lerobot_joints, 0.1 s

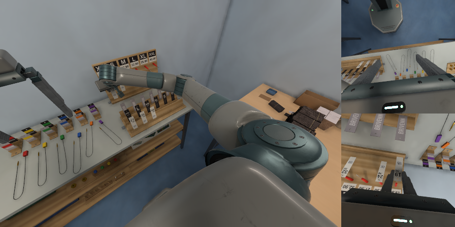R joints 70 23 -67 94 -148 84 -118, 810 -100 180, 71 -1 -71, 0 100 0, 27. L joints 117 35 -87 116 -62 96 -97, 473 131 372, 0 0 -100, 0 100 0, 128. Torso joints 706. Base. Camera 119 -46 620, 53 -39 -75, -60 -80 0
{"right_j1.pos": 70.2, "right_j2.pos": 23.4, "right_j3.pos": -67.2, "right_j4.pos": 94.3, "right_j5.pos": -148.0, "right_j6.pos": 84.2, "right_j7.pos": -118.4, "right_grip.pos": 21, "left_j1.pos": 116.8, "left_j2.pos": 34.9, "left_j3.pos": -87.1, "left_j4.pos": 116.0, "left_j5.pos": -62.2, "left_j6.pos": 96.3, "left_j7.pos": -96.8, "left_grip.pos": 100, "t1.pos": 705.6, "forward.pos": 0.0, "left.pos": 0.0, "turn_left.pos": 0.0}

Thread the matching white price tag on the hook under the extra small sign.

{"right_j1.pos": 70.8, "right_j2.pos": 22.5, "right_j3.pos": -67.3, "right_j4.pos": 90.8, "right_j5.pos": -147.7, "right_j6.pos": 82.1, "right_j7.pos": -119.9, "right_grip.pos": 19, "left_j1.pos": 116.8, "left_j2.pos": 34.9, "left_j3.pos": -87.1, "left_j4.pos": 116.1, "left_j5.pos": -62.2, "left_j6.pos": 96.3, "left_j7.pos": -96.8, "left_grip.pos": 100, "t1.pos": 705.6, "forward.pos": -0.1, "left.pos": 0.0, "turn_left.pos": 0.0}
